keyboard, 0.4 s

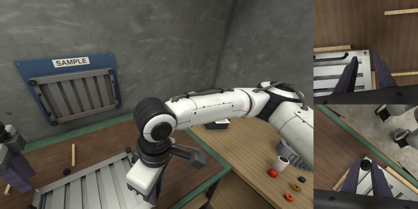R -6 391 170, -1 100 0, -50 0 -87, 24. L -390 392 205, 0 100 0, -55 0 83, 37. Base. Camera 502, 0 52 86, 100 0 0

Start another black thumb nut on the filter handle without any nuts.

R> a4 f9 w1 x24
